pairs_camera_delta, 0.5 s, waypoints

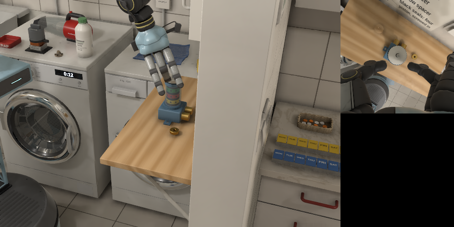R -12 -123 1457, 34 81 47, 14 45 -88, 50, tips 0 -38 159, 30 124 157, 0 36 162, -30 124 158. Base. Camera 1799, 2 -85 -53

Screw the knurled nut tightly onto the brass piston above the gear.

position x=-22 y=+91 z=-14 rotation rx=-2.0 ry=-35.8 rz=-10.7 grip=+1 thumb thumb_x=+0 thumb_y=+0 thumb_z=+0 index index_x=+0 index_y=+1 index_z=-1 middle middle_x=+0 middle_y=+1 middle_z=+0 ring ring_x=+0 ring_y=+0 ring_z=+0 | base forward=+0 left=+0 turn_left=+0.0
